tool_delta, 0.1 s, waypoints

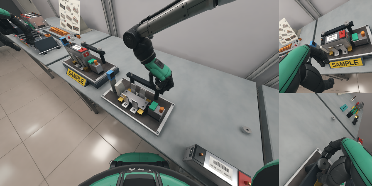R 88 316 289, 0 100 -4, 93 -2 -38, 43, tips 14 18 124, 24 76 126, 7 77 125, -10 42 59, -22 39 54. L -436 161 359, 0 100 0, -17 0 -98, 36, tips 15 -21 124, 24 -72 125, 7 -72 126, -10 -40 66, -22 -39 59. Base. Head 0 45. Camera 435, 0 79 61, 100 0 0

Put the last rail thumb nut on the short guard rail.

R500500490500500500499t501500500i500501500m500499500r500499504l500500503 L499501499500500501499t500500500i500500500m500499500r500500500l501500499 B499500500 E502499
